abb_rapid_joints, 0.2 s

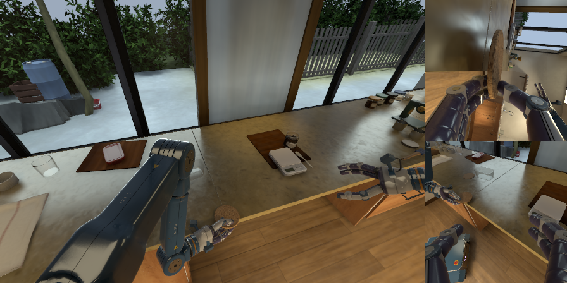R joints 120 14 56 50 -78 -26, 688 -156 230, 6 82 -57, 100 -7 0, 105, tips 0 -62 145, 12 60 146, -12 60 146. L joints 97 12 125 140 -100 -17, 488 151 29, 86 -46 -21, 20 -7 98, 1, tips 0 9 146, 12 -9 147, -12 -9 147. Torso joints 806. Camera 159 40 682, 70 38 -60, 47 -88 -1
T_ROB_R: MoveAbsJ [119.6,13.5,56.3,49.7,-77.5,-26.1], vmax, fine, tool0;
T_ROB_R: g_MoveTo 104.8;
T_ROB_R: Set_thumb [0.0,-61.6,145.5];
T_ROB_R: Set_index [11.5,60.2,146.2];
T_ROB_R: Set_middle [-11.5,60.4,146.2];
T_ROB_L: MoveAbsJ [97.4,12.2,125.3,140.3,-99.5,-17.4], vmax, fine, tool0;
T_ROB_L: g_MoveTo 1.4;
T_ROB_L: Set_thumb [0.0,9.4,145.8];
T_ROB_L: Set_index [11.5,-9.1,146.9];
T_ROB_L: Set_middle [-11.5,-9.0,147.1];
Set_torso [805.6];

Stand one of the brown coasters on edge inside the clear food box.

T_ROB_R: MoveAbsJ [119.8,13.4,56.6,49.7,-77.3,-26.1], vmax, fine, tool0;
T_ROB_R: g_MoveTo 105.0;
T_ROB_R: Set_thumb [0.0,-61.9,144.8];
T_ROB_R: Set_index [11.5,60.2,146.1];
T_ROB_R: Set_middle [-11.5,60.5,146.1];
T_ROB_L: MoveAbsJ [107.7,26.6,127.4,127.6,-85.3,-7.5], vmax, fine, tool0;
T_ROB_L: g_MoveTo 0.0;
T_ROB_L: Set_thumb [0.0,-0.8,141.4];
T_ROB_L: Set_index [11.5,-1.0,143.9];
T_ROB_L: Set_middle [-11.5,-0.6,144.0];
